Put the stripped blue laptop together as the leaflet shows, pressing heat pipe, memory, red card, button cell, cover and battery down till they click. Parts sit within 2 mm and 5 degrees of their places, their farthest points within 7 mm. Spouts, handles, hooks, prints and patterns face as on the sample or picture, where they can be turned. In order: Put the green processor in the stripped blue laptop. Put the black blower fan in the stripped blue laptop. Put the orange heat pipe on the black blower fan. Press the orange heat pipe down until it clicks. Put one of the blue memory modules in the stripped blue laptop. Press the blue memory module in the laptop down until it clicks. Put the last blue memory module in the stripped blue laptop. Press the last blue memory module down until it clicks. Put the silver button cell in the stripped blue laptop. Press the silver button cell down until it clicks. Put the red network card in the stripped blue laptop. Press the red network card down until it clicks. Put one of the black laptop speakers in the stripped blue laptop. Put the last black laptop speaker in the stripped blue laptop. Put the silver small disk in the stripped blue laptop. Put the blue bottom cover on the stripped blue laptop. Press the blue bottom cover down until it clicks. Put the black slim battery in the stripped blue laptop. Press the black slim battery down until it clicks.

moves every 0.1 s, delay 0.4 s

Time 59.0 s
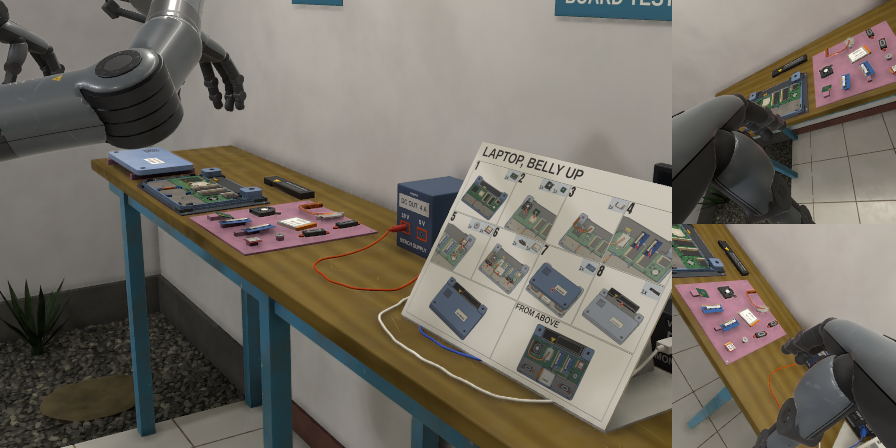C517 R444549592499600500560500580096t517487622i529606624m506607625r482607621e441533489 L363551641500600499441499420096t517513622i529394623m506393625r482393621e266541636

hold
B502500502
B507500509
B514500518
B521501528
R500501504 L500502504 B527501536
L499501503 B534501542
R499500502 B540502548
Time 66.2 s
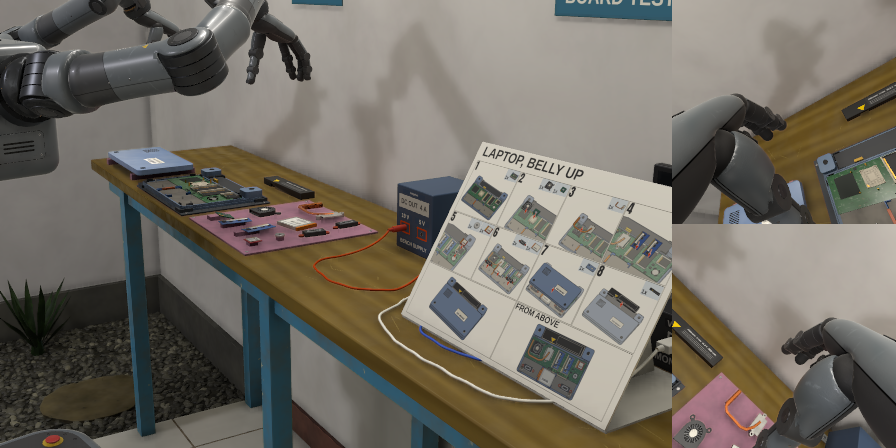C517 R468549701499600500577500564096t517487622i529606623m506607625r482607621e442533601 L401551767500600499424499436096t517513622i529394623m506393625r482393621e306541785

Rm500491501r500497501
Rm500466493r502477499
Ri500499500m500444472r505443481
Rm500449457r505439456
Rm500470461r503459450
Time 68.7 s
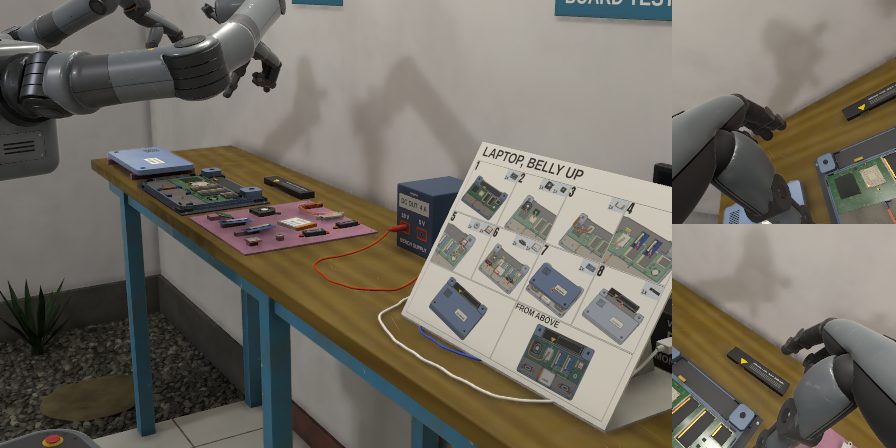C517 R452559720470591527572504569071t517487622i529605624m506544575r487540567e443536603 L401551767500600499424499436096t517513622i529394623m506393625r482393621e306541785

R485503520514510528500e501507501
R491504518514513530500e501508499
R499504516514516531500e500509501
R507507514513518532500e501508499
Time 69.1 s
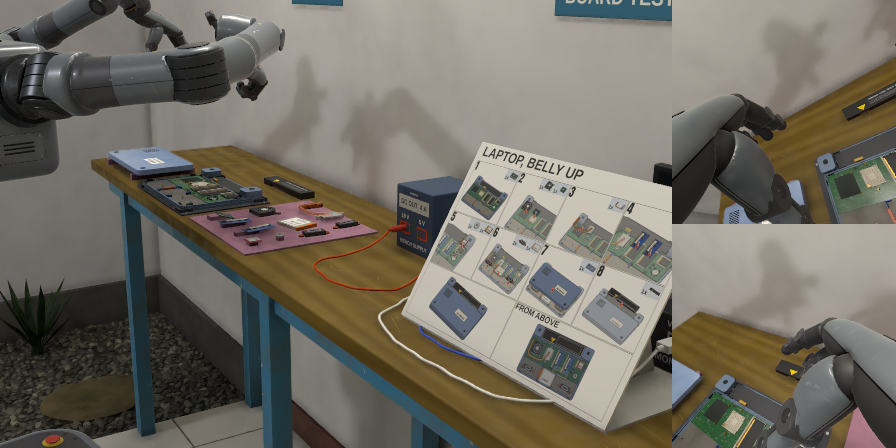C517 R440562733443565550574515566071t517487622i529605624m506544575r487540567e443540603 L401551767500600499424499435096t517513622i529394623m506393625r482393621e306541785

R515511510512521533500e501509499
R524517505511525534500
R531525499509528534500
R538534491507531533500e500509500
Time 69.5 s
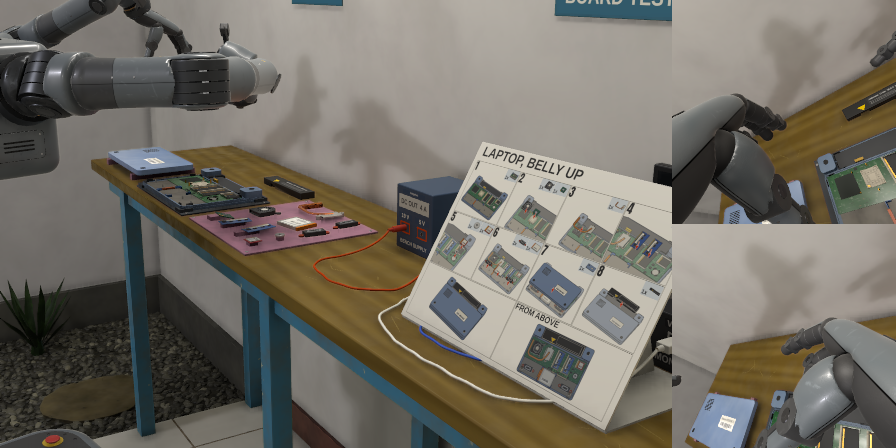C517 R437563741435523573575536555071t517487622i529605624m506544575r487540567e444543604 L401551767500600499424499435096t517513622i529394623m506393625r482393621e306541785

R542543482506534531500e500509500
R541550476505536528500e501509504
R531532483507533519500e503509510
R513498504511525506500e506511524
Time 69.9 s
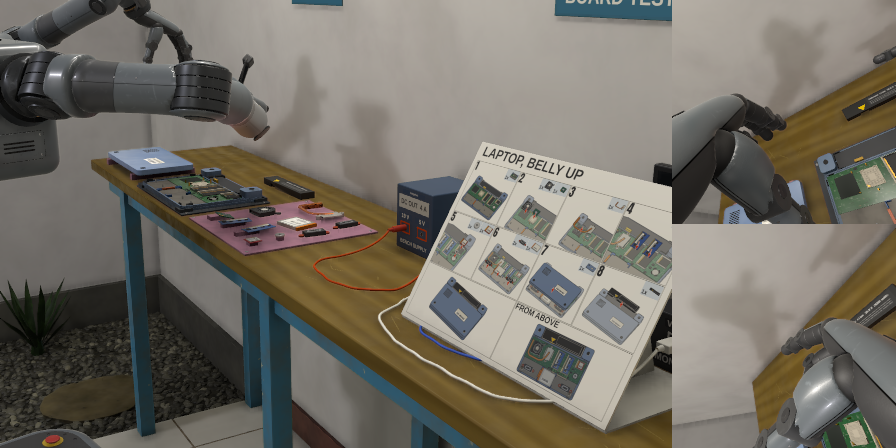C517 R448569744461487591568562538071t517487622i529605624m506544575r487540567e444546604 L401551767500600499424499436096t517513622i529394623m506393625r482393621e306541785

R497464523514519496500e508509538
R488444530514518491500e508504545
R486439526510519491500e505503549
R492448512509523501500e502502543
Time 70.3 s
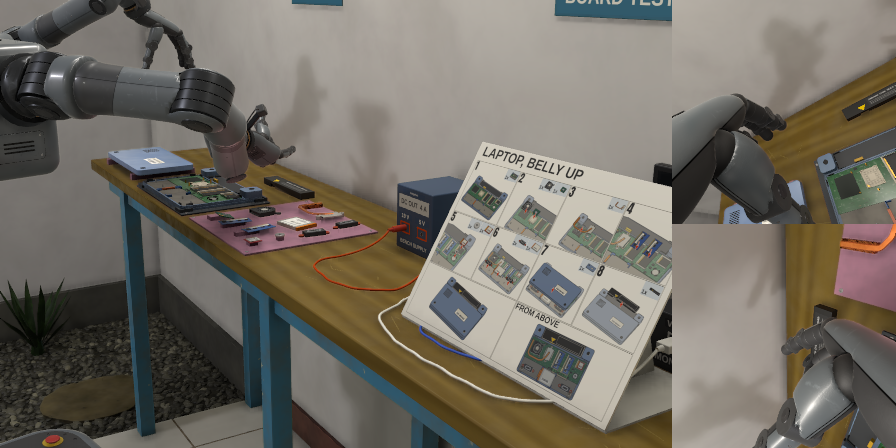C517 R466586736518472594551584516071t517487622i529605623m506544575r487540567e444550606 L401551767500600499424499436096t517513622i529394623m506393625r482393621e306541785

R507474489513528520500e499506531
R517502470517532536500e498510517
R515521460518534541500e498510509
R507528458513533537500e498509506
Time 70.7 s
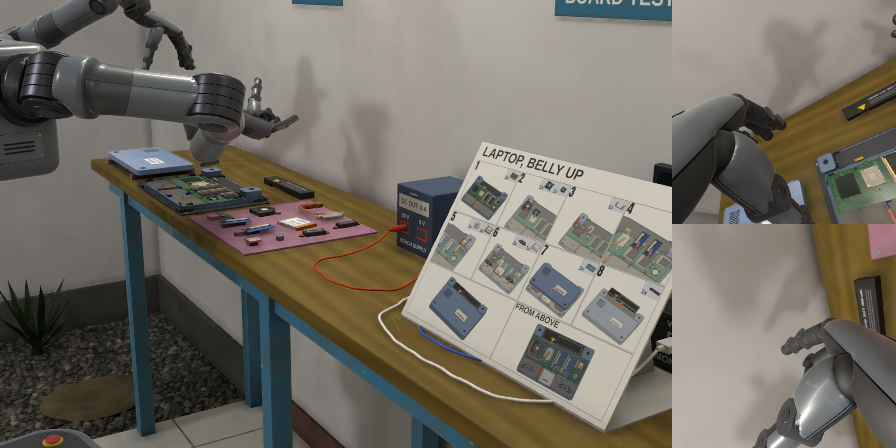C517 R464566745540453579563576514071t517487622i529605623m506544575r487540567e448553623 L401551767500600499424499435096t517513622i529394623m506393625r482393621e306541785

R504531462504528532500e499505502
R507531470493519528500e501497496
R510530475487511526500e501495495
R508528477486506525500e501494494
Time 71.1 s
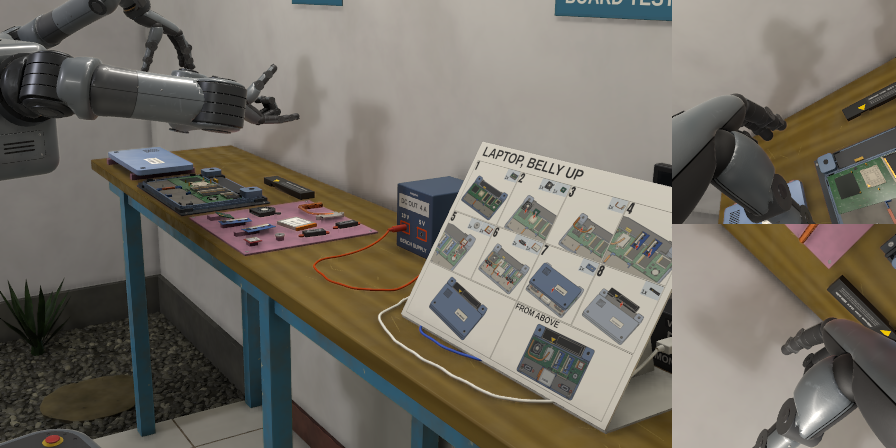C517 R471567731591475534523597512071t517487622i529605623m506544575r487540567e447557632 L401551767500600499424499436096t517513622i529394623m506393625r482393621e306541785

R503527477487504526500e501493493
R497523478488503526500e501492493
R492520478490503525500e501492492
R488516480492502525500e501492491
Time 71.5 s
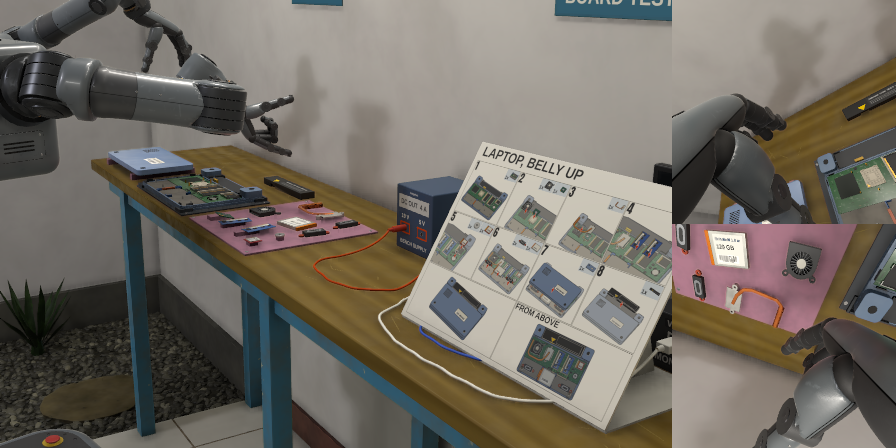C517 R474581718599512511488599502071t517487622i529605623m506544575r487540567e447556631 L401551767500600499424499436096t517513622i529394623m506393625r482393621e306541785

R486512482493501525500e501491493
R484508484494501524500e500494492
R481505486496500523500e500495492
R480502488497500522500e500494492
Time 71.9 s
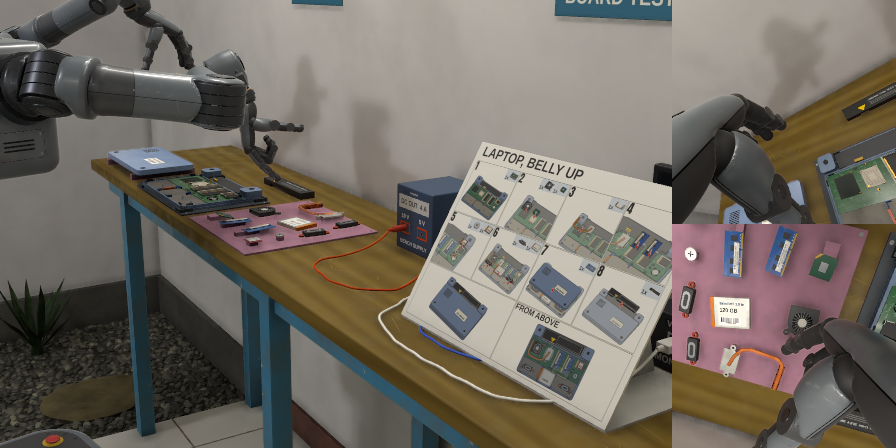C517 R472593708587549501452586487071t517487622i529605623m506544575r487540567e448553627 L401551767500600499424499436096t517513622i529394623m506393625r482393621e306541785

R480499489498500521500e500495493
R480496491499499520500e500493495
R480495492499499519500e500493494
R481492494500499518500e500494495
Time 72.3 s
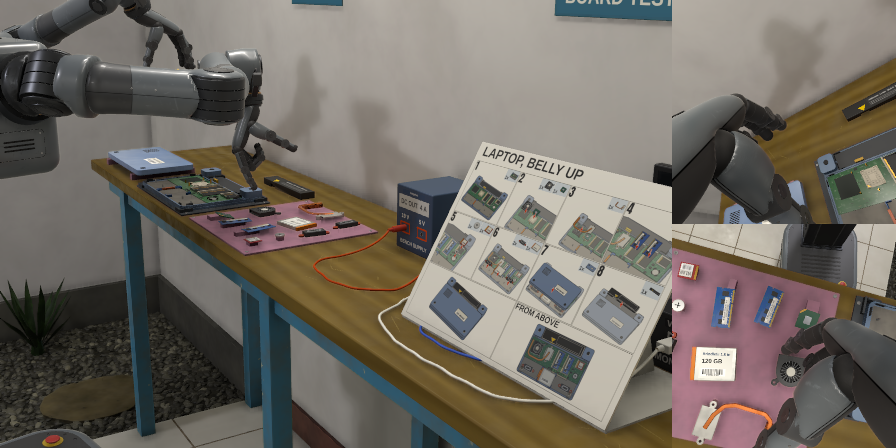C517 R464598701564577495424562481071t517487622i529605623m506544575r487540567e448550623 L401551767500600499424499435096t517513622i529394623m506393625r482393621e306541785

R482492495500499516500e500497495
R484491496501499514500e500498495
R485491496501499513500e500496496
R486491497501499512500
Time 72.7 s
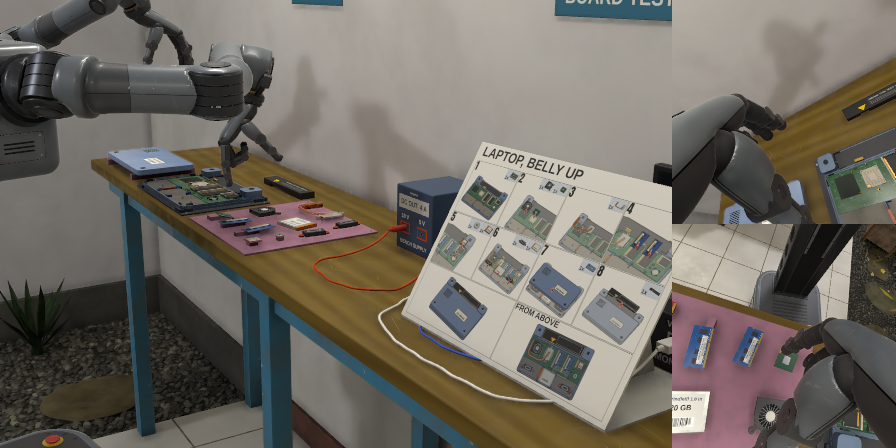C517 R453597696535593495408533478071t517487622i529605623m506544575r487540567e448547620 L401551767500600499424499436096t517513622i529394623m506393625r482393621e306541785

R488491498501500510500
R491493498501500509500
R493494498501499507500
R494495499501499505500e500496499
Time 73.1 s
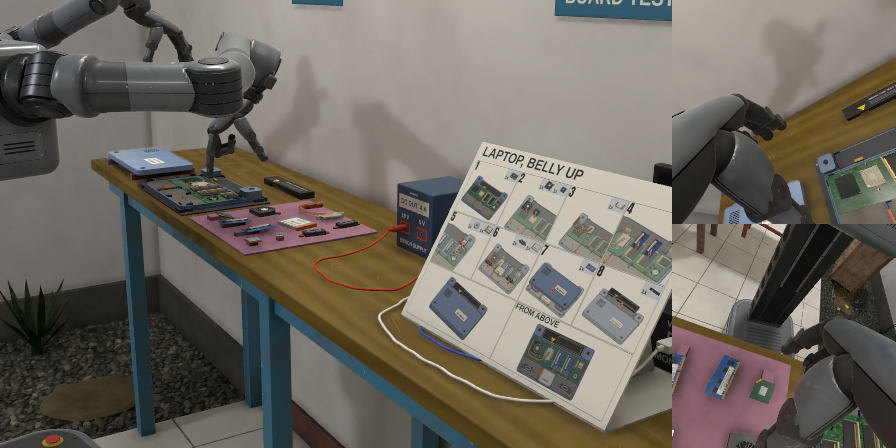C517 R446593695517598497404516477071t517487622i529605623m506544575r487540567e448546619 L401551767500600499424499436096t517513622i529394623m506393625r482393621e306541785

R496496499501500504500
R497498500
R499499500
hold
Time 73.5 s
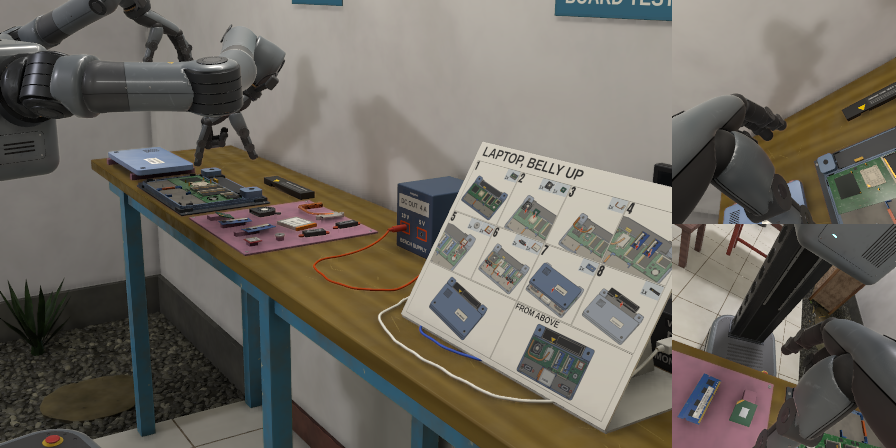C517 R441590694503600499403503476071t517487622i529605623m506544575r487540567e447545617 L401551767500600499424499436096t517513622i529394623m506393625r482393621e306541785

R500500500
hold
hold
R500501500 L498505505501504499500
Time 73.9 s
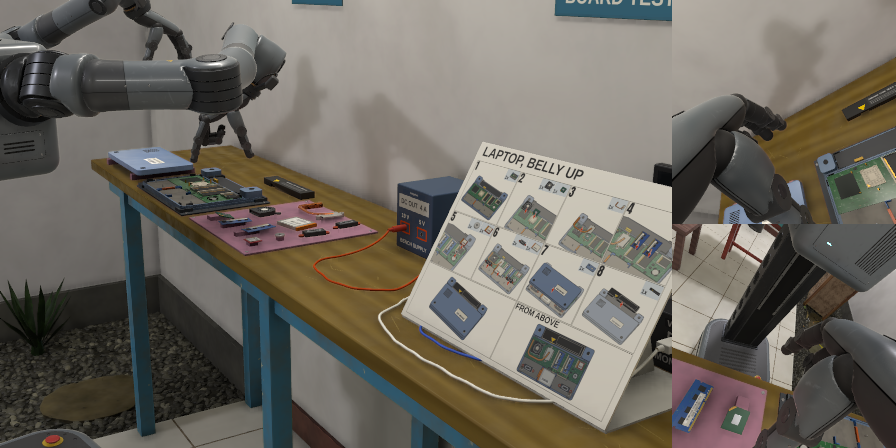C517 R440589694500600500403500476071t517487622i529605623m506544575r487540567e447544617 L401551767500600499424499436096t517513622i529394623m506393625r482393621e306541785

R500503500 L495511511501508499500
R500505500 L493516516502512498500
R500506500 L491519520502515497500
R500508500 L491521521502516497500
R501510500 L491522521502516497500
R502512500 L491522522501517496500
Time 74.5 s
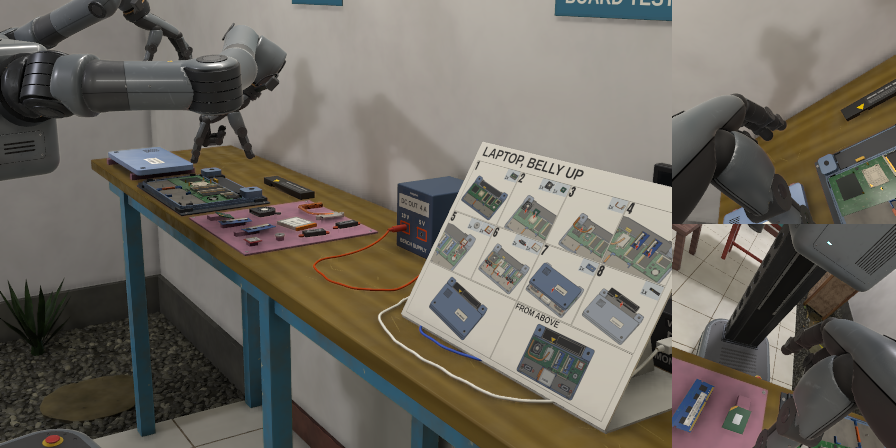C517 R440590694500600500403500476071t517487622i529605623m506544575r487540567e447545617 L400553769501600500420500440096t517513622i529394623m506393625r482393621e302542785

R501513501 L491521522501517496500
R501514501 L491521522501516497500
R501514500 L491521522501516497500
R502514500 L492521522501516496500
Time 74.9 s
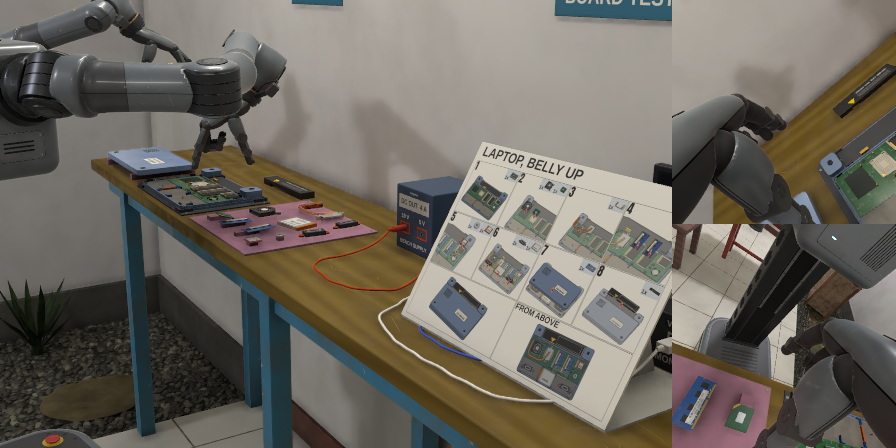C517 R440594694500600500403500476071t517487622i529605623m506544575r487540567e447547617 L396564780506600502407507464096t517513622i529394623m506393625r482393621e283546782

R502514500 L491521522501516496500
R501514500 L491521522500517496500
R501514500500500500500 L491522523500517497500
R501513500 L491522523500517497500
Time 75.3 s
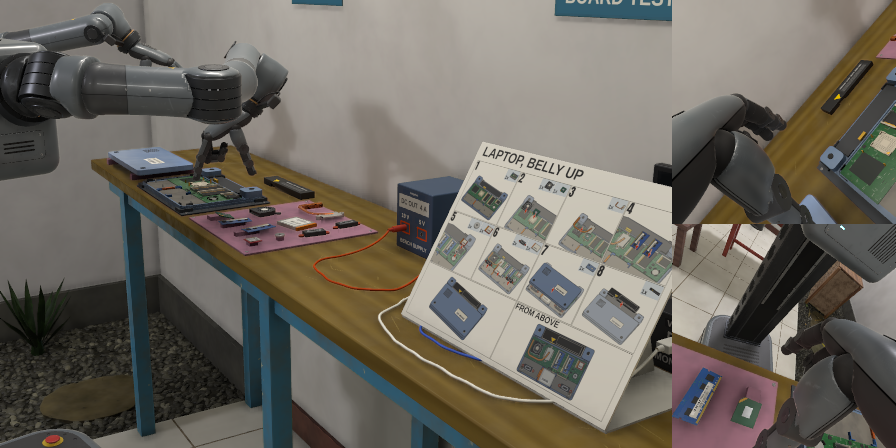C517 R440599694500600500403500477071t517487622i529605623m506544575r487540567e447549617 L393572789512599501402512485096t517513622i529394623m506393625r482393621e276547779

R501511500 L491521523500516497500
R501509500 L491521523500516496500
R501507500 L492521522499516496500
R500505500e500500501 L493518519499514497500
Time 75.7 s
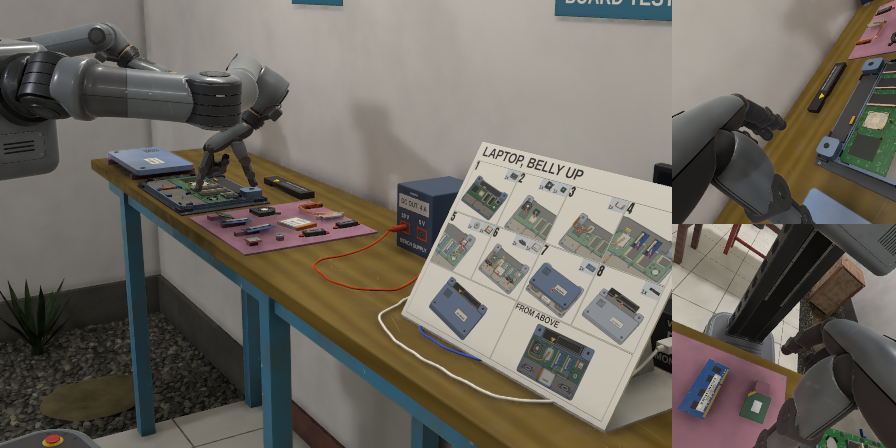C517 R441606694500600500403500476071t517487622i529605623m506544575r487540567e447552618 L389583800518598497403519513096t517513622i529394623m506393625r482393621e274555778

R500504501e500499500 L495514514500511498500
Re500500500 L497508508500506499500
L499502503500502500500
L499499500
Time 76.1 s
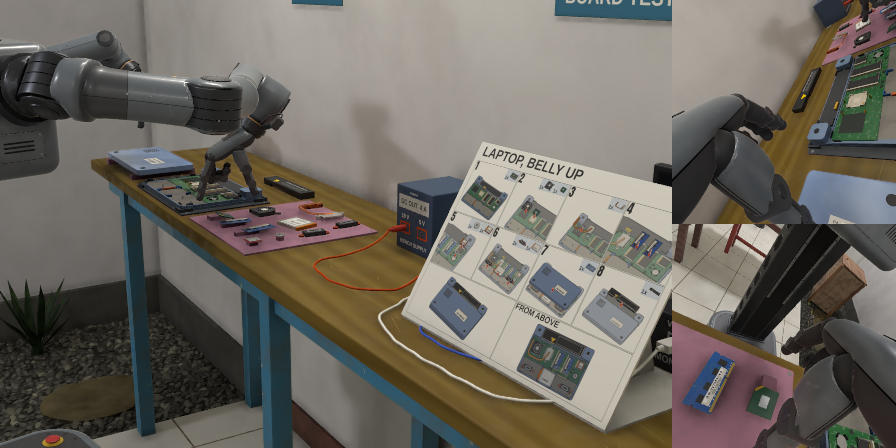C517 R442610694500600500403500476071t517487622i529605623m506544575r487540567e447553618 L386592809523597490410525536096t517513622i529394623m506393625r482393621e281563779

hold
hold
hold
R492501498500500502500
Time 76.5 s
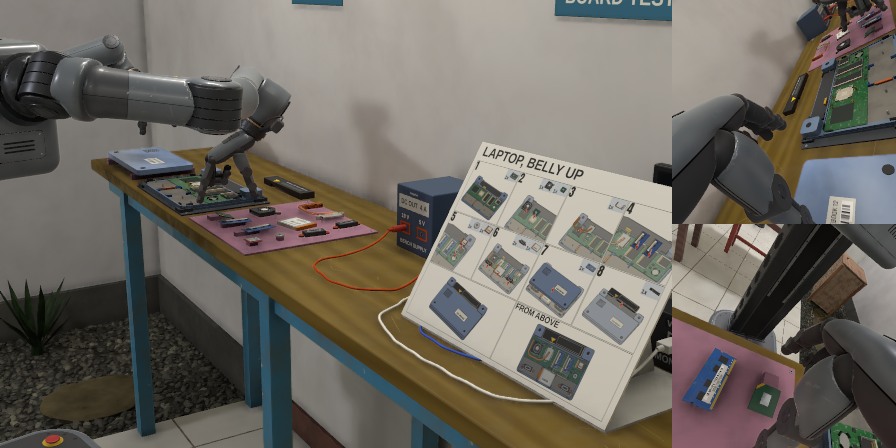C517 R442611695500600500403500476071t517487622i529605623m506544575r487540567e447554618 L385595812524596488414527543096t517513622i529394623m506393625r482393621e283565779

R483501496500500503500
R475502494499500504500
R471503494499500505500
R476506495500500504500
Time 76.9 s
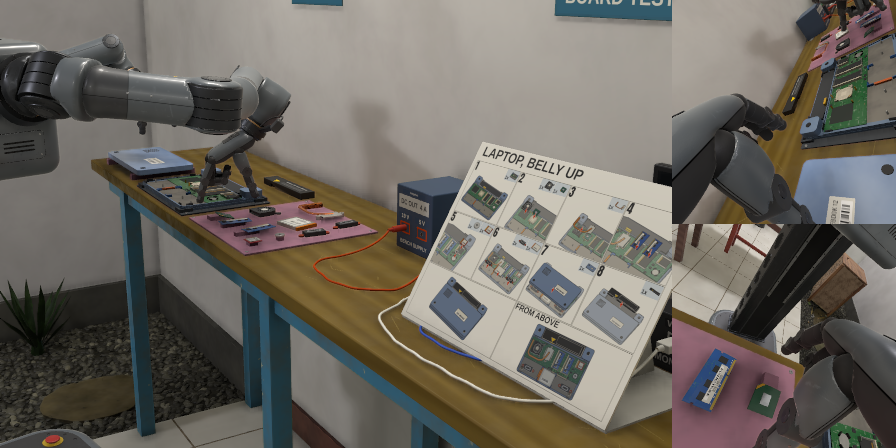C517 R441611695500600500403500476071t517487622i529605623m506544575r487540567e447554618 L385595812524596488413526543096t517513622i529394623m506393625r482393621e283565779

R483509496500500503500
R491511498500500502500e500501501
R497511499e500502502
R500508500
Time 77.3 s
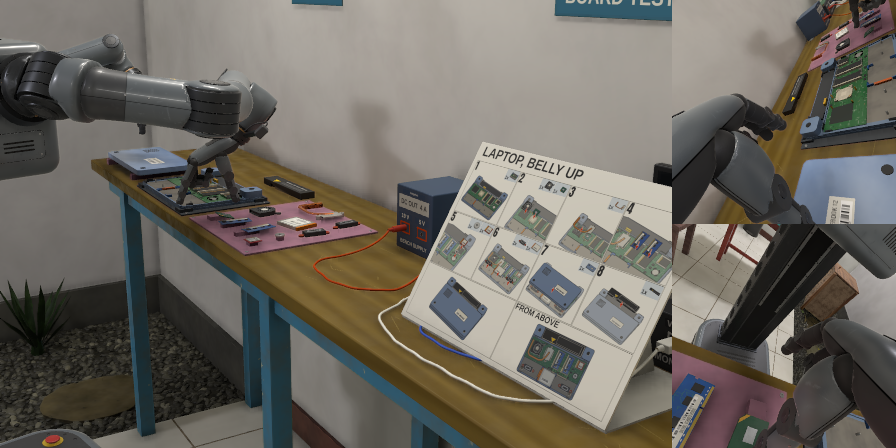C517 R429613692493600499403493476071t517487622i529605623m506544575r487540567e446555615 L385595812524596488413526543096t517513622i529394623m506393625r482393621e283565779

R500506500
R502505498
R503504495
R505503493
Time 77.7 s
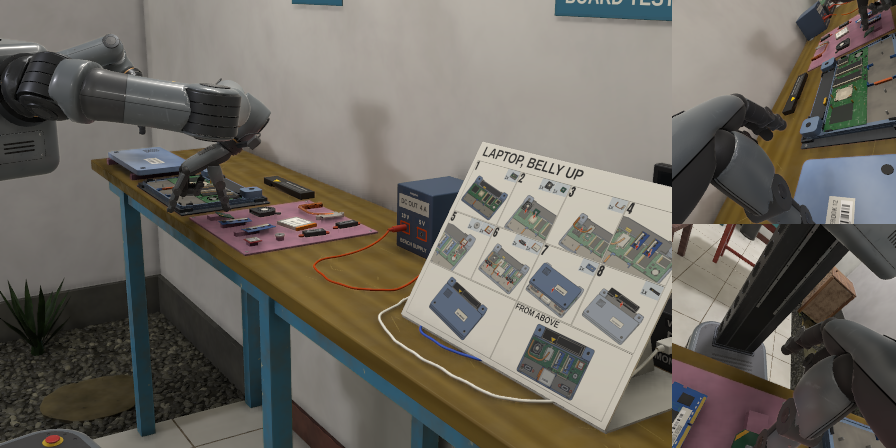C517 R427617692492600499403492476071t517487622i529605623m506544575r487540567e446557615 L385595812524596488413526543096t517513622i529394623m506393625r482393621e283565779

R506503493
R506503493
R506503493
R506501494
